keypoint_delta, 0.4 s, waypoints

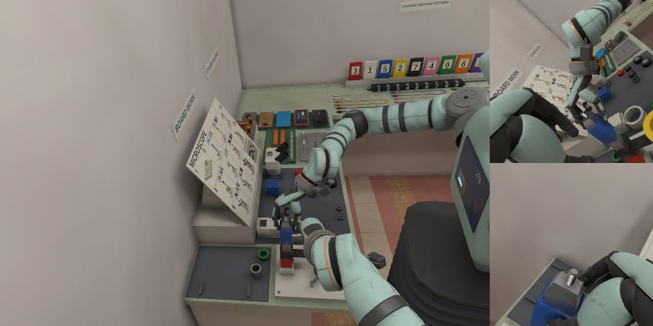R 32 665 549, -7 90 -43, -99 -3 12, 16, tips 14 19 104, 13 59 105, 5 38 53. L 73 554 404, -6 96 26, 21 27 -94, 15, tips 13 -20 104, 12 -59 105, 6 -36 62. Base. Camera 1681, -8 62 78, 99 12 0

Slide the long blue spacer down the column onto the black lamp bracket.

R500534500484500502514501499t502519495i502481494m500500500 L500500500500500500500500500t500500500i500500500m500500500 B500500500
